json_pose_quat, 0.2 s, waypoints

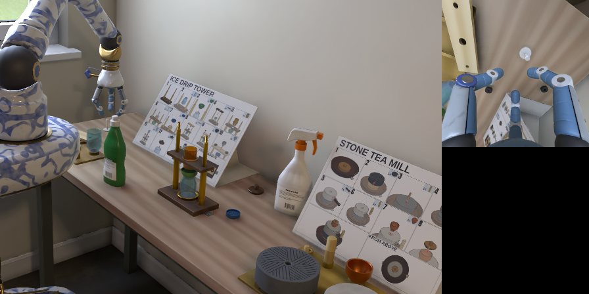R 509 292 786, 0 -1 -100, 100 -8 1, 48, tips 0 -32 146, 28 16 147, -28 16 147. Base. Camera -503 -1325 1441, 64 67 -37, 74 -67 8
{"arm": {"position": [0.509, 0.292, 0.786], "rotation": [0.005, 0.736, 0.677, -0.001], "gripper": 0.048, "thumb": [0.000, -0.032, 0.146], "index": [0.028, 0.016, 0.147], "middle": [-0.028, 0.016, 0.147]}, "base": [0.000, 0.000, 0.000]}

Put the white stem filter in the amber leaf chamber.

{"arm": {"position": [0.509, 0.291, 0.787], "middle": [-0.028, 0.017, 0.147]}, "base": [0.012, 0.033, 0.002]}
